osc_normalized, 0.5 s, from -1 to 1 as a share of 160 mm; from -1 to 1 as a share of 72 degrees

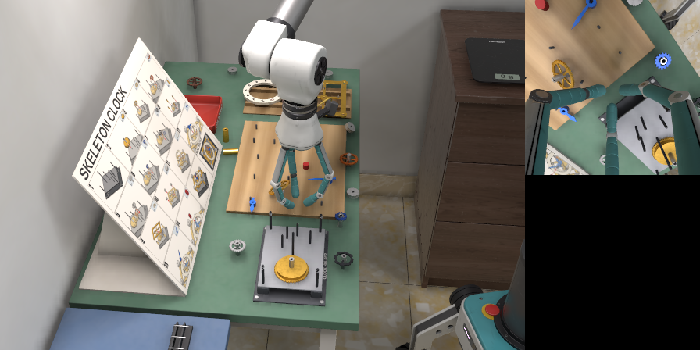R 572 -35 53, 0 0 -100, -7 100 0, 21, tips 0 -17 200, 14 8 200, -15 8 200. Base. Camera 770 931 946, -10 -76 -65, -99 15 -2

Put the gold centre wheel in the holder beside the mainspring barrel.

[0.060, -0.127, 0.109, 0.079, 0.091, -0.006, 0.76, 0.000, 0.000, 0.000, 0.000, 0.000, 0.000, 0.007, -0.001, 0.000, 0.000, 0.000, 0.000]
